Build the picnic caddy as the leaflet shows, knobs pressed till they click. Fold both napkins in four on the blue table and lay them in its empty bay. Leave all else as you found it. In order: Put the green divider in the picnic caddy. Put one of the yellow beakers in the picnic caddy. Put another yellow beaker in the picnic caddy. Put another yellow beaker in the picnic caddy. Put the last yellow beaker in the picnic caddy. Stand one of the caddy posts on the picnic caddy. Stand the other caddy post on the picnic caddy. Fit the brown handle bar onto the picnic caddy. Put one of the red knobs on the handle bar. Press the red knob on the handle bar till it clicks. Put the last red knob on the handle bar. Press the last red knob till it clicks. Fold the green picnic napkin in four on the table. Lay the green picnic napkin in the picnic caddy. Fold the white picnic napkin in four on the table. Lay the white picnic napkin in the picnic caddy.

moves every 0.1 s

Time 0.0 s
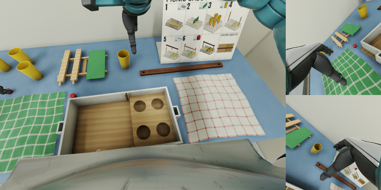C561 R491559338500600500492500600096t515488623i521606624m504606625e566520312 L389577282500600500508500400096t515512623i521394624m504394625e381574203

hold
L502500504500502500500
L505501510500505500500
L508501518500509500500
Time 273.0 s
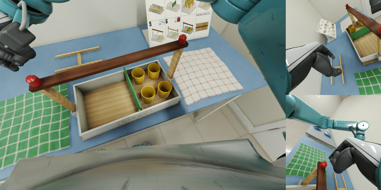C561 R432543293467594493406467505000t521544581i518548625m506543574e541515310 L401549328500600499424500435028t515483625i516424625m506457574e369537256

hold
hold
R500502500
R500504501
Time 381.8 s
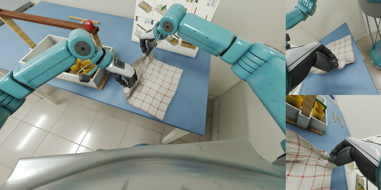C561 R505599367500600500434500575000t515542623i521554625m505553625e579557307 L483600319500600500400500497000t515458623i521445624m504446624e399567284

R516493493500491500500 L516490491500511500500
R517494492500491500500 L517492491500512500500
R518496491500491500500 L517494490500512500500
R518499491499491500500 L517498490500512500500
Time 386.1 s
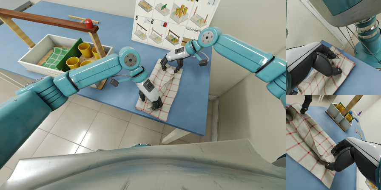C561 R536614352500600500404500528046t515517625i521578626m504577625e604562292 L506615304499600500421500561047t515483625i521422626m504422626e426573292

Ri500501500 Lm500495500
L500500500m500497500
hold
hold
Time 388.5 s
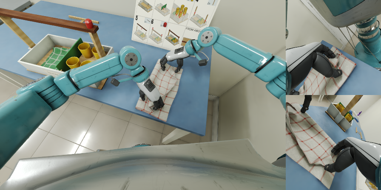C561 R536614352500600500404500528051t515514625i521579626m504579625e604562292 L506614304499600500421500561051t515486624i521421626m504420625e426573292

hold
R500502499 L501503499
R501505498 L502506499
R503505497 L504505498
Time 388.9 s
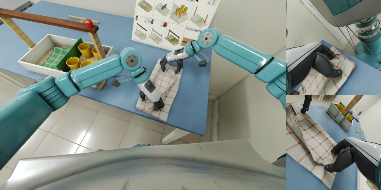C561 R536615351500600500404500528051t515514625i521579626m504579625e604562292 L507616303499600500421500561051t515486624i521421626m504420625e426574292

R505503496 L506503496
R508501496 L508502495
R509501496 L510501494
R510501497 L510500494
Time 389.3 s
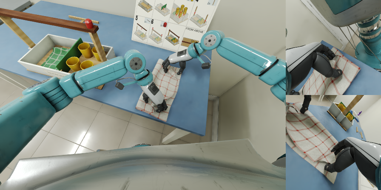C561 R539616350500600500404500528051t515514625i521579626m504579625e606562290 L511616301499600500421499561051t515486624i521420626m504421625e429574292

R511500498 L510500493
R512499498 L510500491
R512499499 L510499491
R512500500 L510499491
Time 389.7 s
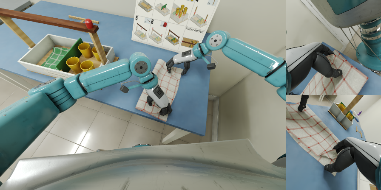C561 R545616349500600500404500528051t515514625i521579626m504579625e609562288 L515616298499600500421499561051t515486624i521420626m504421625e432575292

R512500500 L510500491
R511500500 L509500490
R511500501 L509500490
R510500502 L509500491
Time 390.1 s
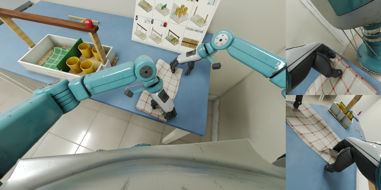C561 R549616349500600500404500528051t515514625i521579626m504579625e611561286 L519616293499600500421499561051t515486624i521420626m504421625e435576291

R510501503 L508500492
R509501502 L507501492
R508501502 L506502492
R506501502 L505503494
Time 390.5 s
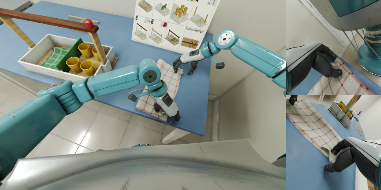C561 R553616350500600500404500528051t515514625i521579626m504579625e612561285 L522617290499600500421499561051t515486624i521420626m504421625e437577291

R503502501 L504503496
R501502501 L502502498
R501502500
R500501500
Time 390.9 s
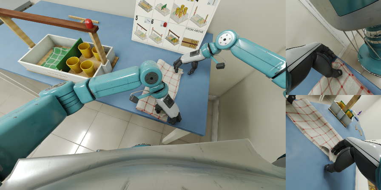C561 R554617350500600500404500528051t515514625i521579626m504579625e612561285 L523617289499600500421499561051t515486624i521421626m504421625e438577290

R500499500 L500500500
R501493500 L500494499t500499500
R502486500 L501487499
R501479499 L501479499
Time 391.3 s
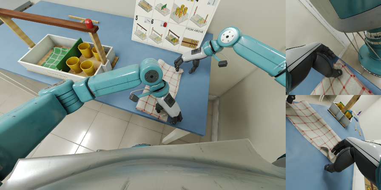C561 R554613350500600500404500528051t515514625i521579626m504579625e612560285 L523613289499600500421499561050t515486624i521421626m504421625e438576291

R500474498 L500474500
R498475497 L499475501
R496480497e504489501 L499480502
R498489497 L499489502
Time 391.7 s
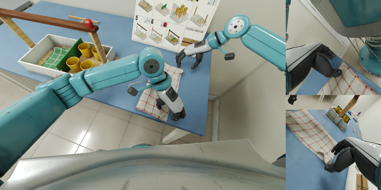C561 R553603349500600500404500528051t515514625i521579626m504579625e614556285 L523604289499600500421500561050t515486624i521421626m504421625e438572294

R499496499
L500500500
hold
R499501500 L501501500
R496507496 L505508501
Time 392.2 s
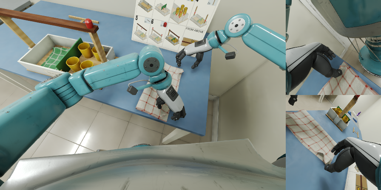C561 R553603349500600500404500528051t515514625i521579626m504579625e614555285 L523604289499600500421500561050t515486624i521421626m504421625e439572294

R492515492 L509516502
R491519491 L510520502
R493520492 L509521501
R498517493 L506519499
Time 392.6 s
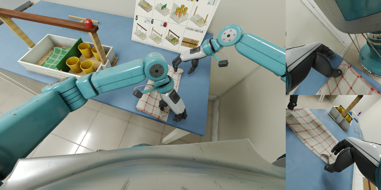C561 R550610346500600500404500528051t515514625i521579626m504579625e614558284 L527611290499600500421500561050t515486624i521421626m504421625e442575292

R502514495 L503515497
R505510497 L503510494
R506507497 L503506492
R507505497 L503502491
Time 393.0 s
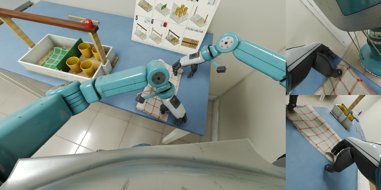C561 R551615344500600500404500528051t515514625i521579626m504579625e615559282 L528616288499600500421499561050t515486624i521421626m504421625e443577291

R506505498 L504501491
R505504498 L503502493
R504504499 L502503495
hold
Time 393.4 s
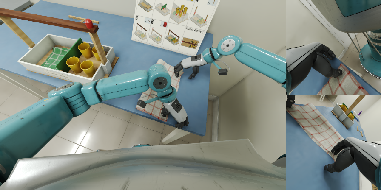C561 R554617343500600500404500528051t515514625i521579626m504579625e616559281 L529617285499600500421499561050t515486624i521421626m504421625e443578290

R500500500 L501500499
R500494499 L500495499
R501486499 L500487499
R499477500 L499478502e499489508
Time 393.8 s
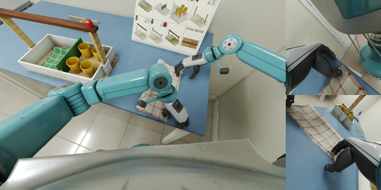C561 R554614343500600500404500528051t515514625i521579626m504579625e617558280 L529615284499600500421499561050t515486624i521421626m504421625e444577290

R496471500 L497473505e498486510
R494470499 L494472508e496486509
R493472497 L493476509
R495483498 L495485506
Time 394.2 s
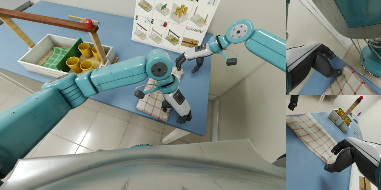C561 R552602342500600500404500528051t515514625i521579626m504579625e618554281 L527603287499600500421500561050t515486624i521421626m504421625e443571294

hold
hold
R500500500
B500500499
B497501490
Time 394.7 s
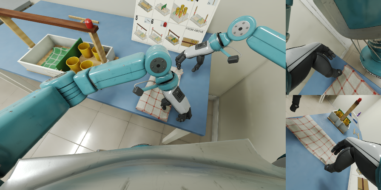C561 R551600342500600500404500528051t515514625i521579626m504579625e618554282 L527602288499600500421500561050t515486624i521421626m504421625e442571295

B491502474
B486503457
B482505445
B480505440
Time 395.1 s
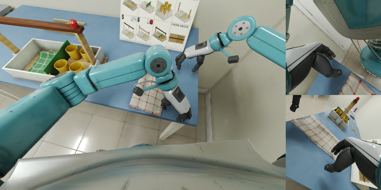C561 R551600342500600500404500528051t515514625i521579626m504579625e617554282 L527602288499600500421500561050t515486624i521421626m504421625e442571295

B481505442
B484504450
B489503463
B494502481
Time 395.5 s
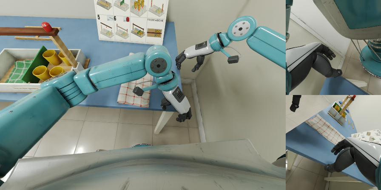C561 R551600342500600500404500528051t515514625i521579626m504579625e618554282 L527602288499600500421499561050t515486624i521421626m504421625e442571295

hold
hold
hold
hold
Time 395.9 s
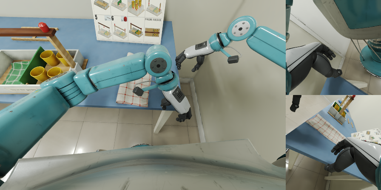C561 R551600342500600500404500528051t515514625i521579626m504579625e618554281 L527602288499600500421500561050t515486624i521421626m504421625e442571295

hold
hold
L498500502500496500500
L495500504500491500500t500495500i500503500m500501500
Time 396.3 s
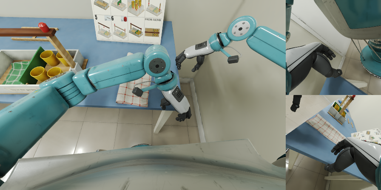C561 R551600342500600500404500528051t515514625i521579626m504579625e618554282 L526602288499600500419499558050t515485624i521421626m504421625e442571295

L492500506500487500500t500498500i500502500m500502500
L491500507500484500500t500495500i500504500
L490500507500483500500t500501500i500501500
L490500507500483500500
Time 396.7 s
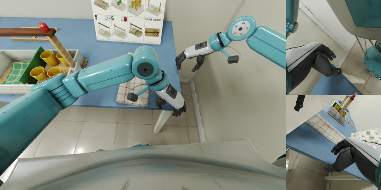C561 R551600342500600500404500528051t515514625i521579626m504579625e618554282 L522602291499600500407499537044t515482624i521424626m504422625e435573294

L490500508500483500500i500499500
L490500508500482500500
L490500508500482500500
L490500508500483500500
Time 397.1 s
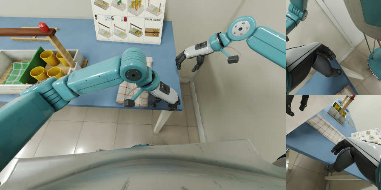C561 R551600342500600500404500528051t515514625i521579626m504579625e618554282 L518602295499600500401499511046t515484624i521423626m504423625e428574292

L490501508500483500500
L490501507500483500500
L489500507500483500500
L490500508501483500500
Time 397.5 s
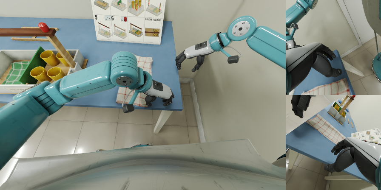C561 R551600342500600500404500528051t515514625i521579626m504579625e618554282 L513602298500600500401500486046t515484624i521423626m504423625e422576289

L490500508501482500500
L490500508500482500500
L490501508500483500500
L490501507500483500500
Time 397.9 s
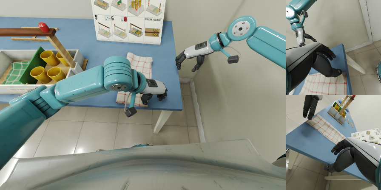C561 R551600342500600500404500528051t515514625i521579626m504579625e618554282 L509602301500600500408500460046t515484624i521423626m504423625e419578286

L490501507500483500500
L490501508500483500500
L490502507500483500500
L489502507500482500500
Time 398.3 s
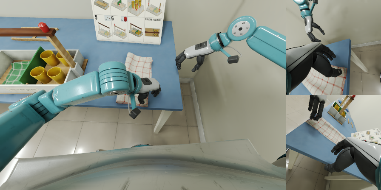C561 R551600342500600500404500528051t515514625i521579626m504579625e618554282 L505603305500600500422500438046t515484624i521423626m504423625e418581284

L489502507500482500500
L489502507500483501500
L488503507500483501500
L488504507501483500500
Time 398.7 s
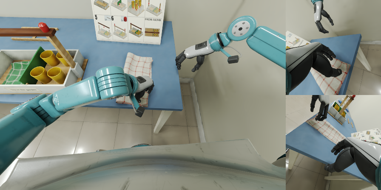C561 R551600342500600500404500528051t515514625i521579626m504579625e618554282 L499604308500600500441500419046t515484624i521423626m504423625e418583282

L488504506501483500500
L489503506500483501500
L489504507500482500500e503503498
L489504507500482500500
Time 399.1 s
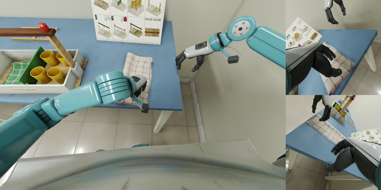C561 R551600342500600500404500528051t515514625i521579626m504579625e618554282 L494606311500600500465500406046t515484624i521423626m504423625e418585280

L488504506500483500500
L489505506500484500500
L490510505500486501500
L492515504500490501500
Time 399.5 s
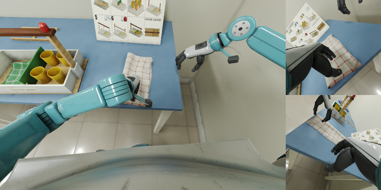C561 R551600342500600500404500528051t515514625i521579626m504579625e618554282 L490609313500600500486500401046t515484624i521423626m504423625e419588278

L494517502500495500500
L496516501
L498509500
L500503500
